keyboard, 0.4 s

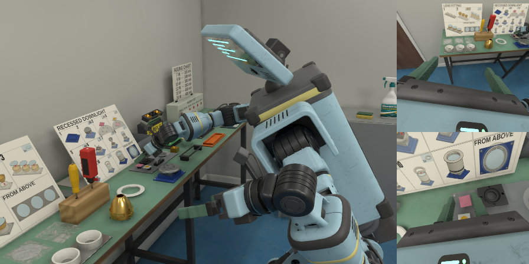R -292 597 1557, -70 67 26, 35 0 94, 40. L -6 366 670, -80 38 47, 56 20 80, 110. Base. Camera 647, -1 29 96, 100 3 0

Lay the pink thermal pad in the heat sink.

R> a4 f17 w3 q1
